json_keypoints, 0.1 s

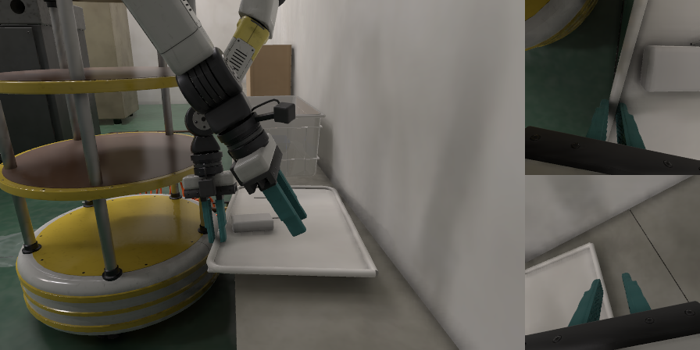R 678 -47 181, 39 32 -86, 53 -85 -8, 32. L 441 -14 52, 22 -9 -97, 78 62 11, 14. Camera 977 -490 450, -61 72 -33, 77 64 -1
{"right": {"points": [631.5, -86.1, 284.4, 664.6, -25.2, 183.0, 692.2, -69.4, 178.9]}, "left": {"points": [415.3, -2.2, 168.7, 454.6, -3.0, 54.1, 427.8, -24.2, 50.2]}}

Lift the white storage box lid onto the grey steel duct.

{"right": {"points": [637.9, -116.7, 311.8, 670.4, -55.4, 210.4, 698.1, -99.6, 206.1]}, "left": {"points": [434.4, -5.8, 158.7, 467.7, -6.6, 42.9, 452.6, -20.0, 40.5]}}
